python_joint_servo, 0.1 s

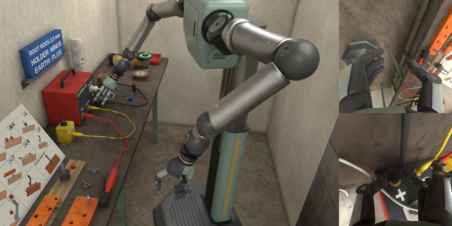R joints 53 66 -106 89 3 -5 18, 543 -366 46, 61 29 -74, -2 94 35, 16, tips 0 -15 141, 23 87 141, 0 19 146, -23 80 144. L joints 42 105 -92 124 -22 -11 -91, 300 472 142, 33 -12 -94, 93 -12 34, 51, tips 0 36 145, 23 -35 146, 0 -34 147, -23 -33 147. Torso joints 922. Base. Camera 463 1186 900, -18 -83 -53, -98 20 3
right.servo_j([0.928, 1.155, -1.855, 1.552, 0.053, -0.089, 0.311])
right.gripper.move(0.016)
right.move_thumb(0.000, -0.015, 0.141)
right.move_index(0.023, 0.087, 0.141)
right.move_middle(0.000, 0.019, 0.146)
right.move_ring(-0.023, 0.080, 0.144)
left.servo_j([0.739, 1.836, -1.605, 2.156, -0.381, -0.185, -1.585])
left.gripper.move(0.051)
left.move_thumb(0.000, 0.036, 0.145)
left.move_index(0.023, -0.035, 0.146)
left.move_middle(0.000, -0.034, 0.147)
left.move_ring(-0.023, -0.033, 0.147)
torso.move(0.922)
base.move(0.000, 0.000, 0.000)

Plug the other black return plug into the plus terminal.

right.servo_j([0.927, 1.152, -1.845, 1.543, 0.032, -0.076, 0.318])
right.gripper.move(0.001)
right.move_thumb(0.000, 0.016, 0.123)
right.move_middle(0.000, -0.034, 0.106)
right.move_ring(-0.023, 0.078, 0.145)
left.servo_j([0.738, 1.838, -1.606, 2.158, -0.379, -0.185, -1.586])
left.gripper.move(0.052)
left.move_index(0.023, -0.035, 0.147)
left.move_middle(0.000, -0.035, 0.147)
left.move_ring(-0.023, -0.034, 0.147)
base.move(0.001, 0.000, 0.001)
